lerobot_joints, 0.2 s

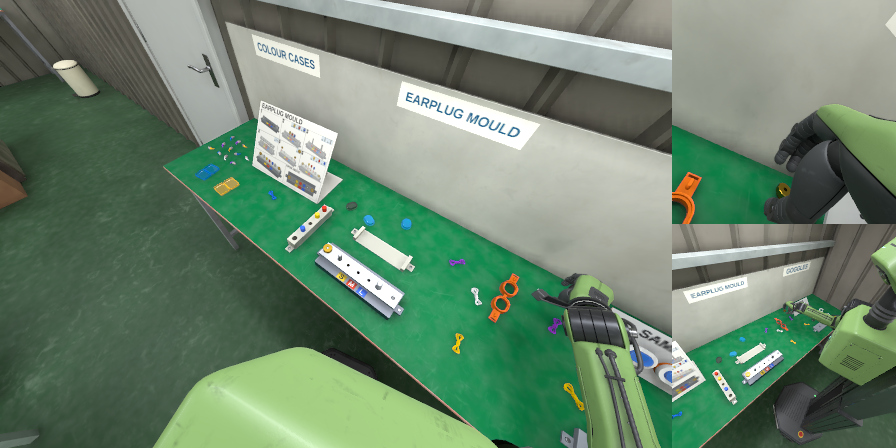R joints -2 41 102 -53 50, 532 -447 105, 32 -19 -93, 80 -46 38, 37, tips 15 21 124, 24 73 125, 6 73 125, -10 40 66. Torso joints 746. Base. Camera 120 28 691, 54 23 -81, 39 -92 0
{"j1.pos": -1.6, "j2.pos": 41.3, "j3.pos": 101.9, "j4.pos": -52.8, "j5.pos": 50.1, "grip.pos": 38, "thumb_x.pos": 14.7, "thumb_y.pos": 21.0, "thumb_z.pos": 124.1, "index_x.pos": 24.0, "index_y.pos": 72.7, "index_z.pos": 125.0, "middle_x.pos": 6.4, "middle_y.pos": 72.7, "middle_z.pos": 124.8, "ring_x.pos": -9.7, "ring_y.pos": 40.4, "ring_z.pos": 65.6, "t1.pos": 745.6, "forward.pos": 0.0, "left.pos": 0.0, "turn_left.pos": 0.0}

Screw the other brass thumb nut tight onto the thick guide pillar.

{"j1.pos": -2.0, "j2.pos": 41.7, "j3.pos": 102.2, "j4.pos": -52.6, "j5.pos": 50.6, "grip.pos": 38, "thumb_x.pos": 14.3, "thumb_y.pos": 21.1, "thumb_z.pos": 124.1, "index_x.pos": 24.2, "index_y.pos": 72.6, "index_z.pos": 125.1, "middle_x.pos": 6.4, "middle_y.pos": 73.1, "middle_z.pos": 124.8, "ring_x.pos": -9.9, "ring_y.pos": 40.4, "ring_z.pos": 65.0, "t1.pos": 745.6, "forward.pos": 16.7, "left.pos": 0.5, "turn_left.pos": 3.3}
